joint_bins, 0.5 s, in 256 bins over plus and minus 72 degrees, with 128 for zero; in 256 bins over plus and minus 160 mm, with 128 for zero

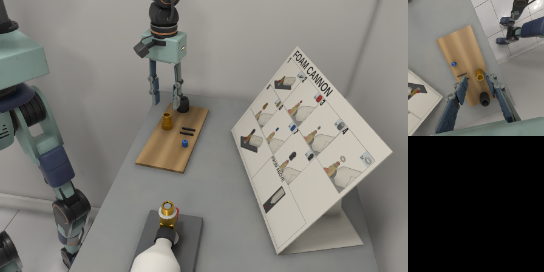R joints -28 39 26 108 -26 39 -44, 346 353 121, 1 -1 -100, -92 -40 0, 47. Torso joints 435. Camera 951 -175 620, -52 59 -61, 73 68 4

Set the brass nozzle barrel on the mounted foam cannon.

126 135 130 128 119 124 116 87 128
